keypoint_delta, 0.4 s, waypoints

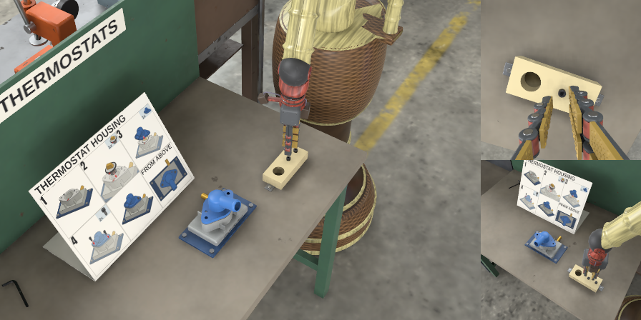R 128 1314 1257, 0 100 0, 22 0 98, 22. Camera 1405, -1 74 67, 100 1 0

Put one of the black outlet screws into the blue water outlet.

R501523501500501500499501501
